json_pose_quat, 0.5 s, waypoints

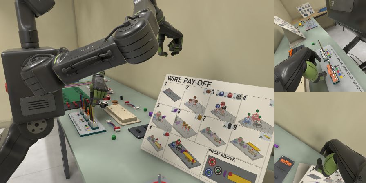R 502 -193 327, 0 0 -100, 100 0 0, 7, tips 17 31 107, 18 62 108, 7 44 74, -10 40 66, -21 39 60. L 264 150 94, -33 -2 -94, 0 100 -2, 25, tips 15 -19 124, 15 -74 126, 6 -43 73, -10 -40 64, -21 -39 59. Base. Camera 10 -964 424, 40 88 -24, 91 -42 -5
{"right": {"position": [0.502, -0.193, 0.327], "rotation": [0.002, 0.708, 0.706, 0.001], "gripper": 0.007, "thumb": [0.017, 0.031, 0.107], "index": [0.018, 0.062, 0.108], "middle": [0.007, 0.044, 0.074], "ring": [-0.010, 0.040, 0.066], "little": [-0.021, 0.039, 0.060]}, "left": {"position": [0.264, 0.150, 0.094], "rotation": [0.167, -0.001, -0.986, 0.010], "gripper": 0.025, "thumb": [0.015, -0.019, 0.124], "index": [0.015, -0.074, 0.126], "middle": [0.006, -0.043, 0.073], "ring": [-0.010, -0.040, 0.064], "little": [-0.021, -0.039, 0.059]}, "base": [0.000, 0.000, 0.000]}

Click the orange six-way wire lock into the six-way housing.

{"right": {"position": [0.503, -0.195, 0.326], "index": [0.017, 0.062, 0.108], "middle": [0.007, 0.044, 0.073], "little": [-0.022, 0.039, 0.059]}, "left": {"position": [0.389, 0.012, 0.099], "rotation": [0.163, 0.002, -0.987, 0.008], "gripper": 0.026, "middle": [0.006, -0.043, 0.075], "ring": [-0.010, -0.040, 0.066]}}
